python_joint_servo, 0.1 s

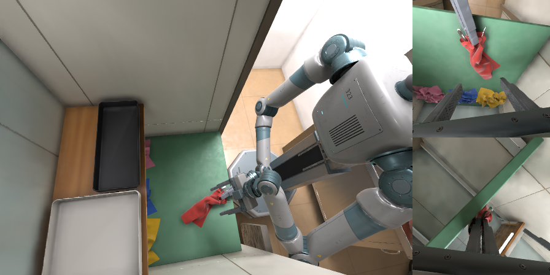R joints 15 8 -85 84 -76 -58 -24, 480 150 828, 92 39 -8, -17 55 82, 4. L joints 21 27 -42 134 8 -109 -116, 527 182 965, 56 7 -83, -25 96 -9, 95. Torso joints 847. Base. Camera 695 259 1850, -16 -38 -91, -98 13 12
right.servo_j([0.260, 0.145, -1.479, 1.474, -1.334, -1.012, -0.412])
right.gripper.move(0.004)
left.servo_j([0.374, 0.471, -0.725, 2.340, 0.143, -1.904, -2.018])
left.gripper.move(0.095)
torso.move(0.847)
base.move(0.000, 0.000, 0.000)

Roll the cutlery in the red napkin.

right.servo_j([0.260, 0.144, -1.480, 1.470, -1.339, -1.013, -0.407])
right.gripper.move(0.002)
left.servo_j([0.473, 0.413, -0.801, 2.201, 0.201, -2.015, -1.971])
left.gripper.move(0.092)
